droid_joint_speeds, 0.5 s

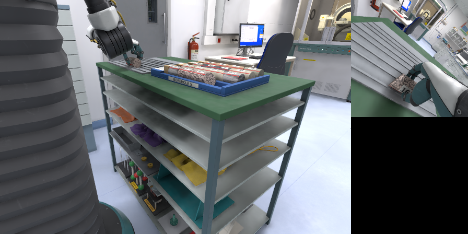R joints -3 21 102 -25 -94 81, 360 -465 923, 2 -15 -99, 14 -98 16, 42, tips 15 18 125, 24 75 126, 6 75 125, -10 41 57, -21 41 52. Torso joints 454. Base. Camera -644 -159 1060, 80 -45 -41, -49 -87 1

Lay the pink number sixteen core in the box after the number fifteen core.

[0.01, 0.47, 0.09, 1.10, -0.18, 0.19, 0.72, 0.000, 0.000, 0.000, 0.000, 0.000, 0.000, 0.000, 0.000, 0.000, 0.000, 0.000, 0.000, -0.001, 0.003, -0.003, 0.000, 0.000, 0.000, 0.000]
